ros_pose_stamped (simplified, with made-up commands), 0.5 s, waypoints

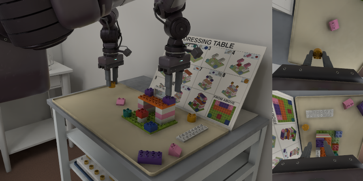R 552 -79 122, 0 0 -100, -100 -6 0, 39. L 534 260 64, 0 0 -100, -98 -20 0, 30. Base. Camera -60 -610 422, 60 72 -35, 77 -64 0
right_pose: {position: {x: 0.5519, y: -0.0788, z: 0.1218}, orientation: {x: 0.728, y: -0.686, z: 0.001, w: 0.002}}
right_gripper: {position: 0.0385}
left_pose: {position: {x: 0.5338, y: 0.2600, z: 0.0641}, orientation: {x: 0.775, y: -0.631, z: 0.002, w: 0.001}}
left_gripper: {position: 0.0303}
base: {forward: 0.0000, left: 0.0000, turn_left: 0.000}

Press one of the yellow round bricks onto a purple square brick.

right_pose: {position: {x: 0.6105, y: -0.1226, z: 0.0579}, orientation: {x: 0.882, y: -0.472, z: 0.001, w: 0.002}}
left_pose: {position: {x: 0.5424, y: 0.1046, z: 0.1176}, orientation: {x: 0.724, y: -0.690, z: -0.001, w: 0.001}}
left_gripper: {position: 0.0002}
base: {forward: -0.0001, left: 0.0000, turn_left: 0.000}
